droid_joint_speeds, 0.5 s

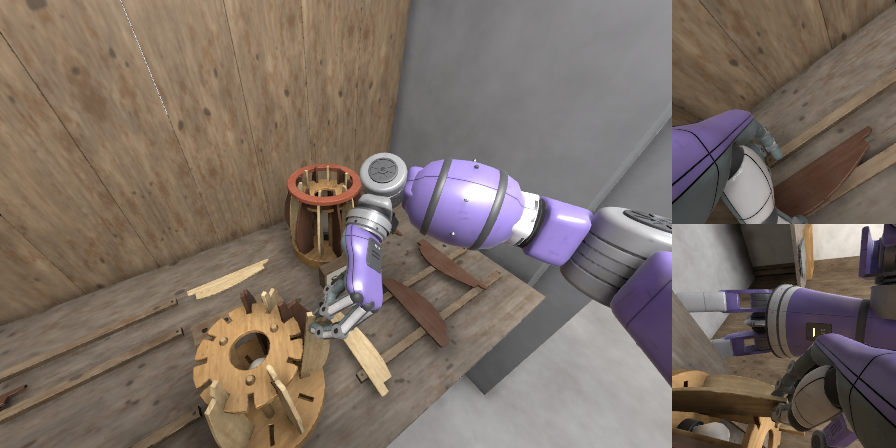R joints 93 32 -80 95 137 -92 -150, 335 10 223, -25 73 -64, -95 -30 3, 1, tips 15 39 125, 23 55 125, 6 56 126, -10 43 56. L joints -8 55 49 75 61 -70 -10, 263 681 78, -17 -10 -98, -85 -48 19, 45, tips 14 -5 122, 15 -88 122, 6 -43 74, -10 -40 66. Torso joints 478. Base. Camera 148 -4 557, 77 -4 -64, -5 -100 0

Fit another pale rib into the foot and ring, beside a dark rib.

[0.03, -0.06, -0.07, -0.06, 0.01, 0.01, 0.02, 1.00, 0.000, 0.000, 0.000, 0.000, 0.000, 0.000, 0.000, 0.000, 0.000, 0.000, 0.000, 0.000, 0.01, 0.00, -0.01, -0.01, 0.00, 0.00, 0.00, 0.53, 0.000, 0.000, 0.000, 0.000, 0.000, 0.000, 0.000, 0.000, 0.000, 0.000, 0.000, 0.000, 0.001, 0.000, 0.000, 0.000]
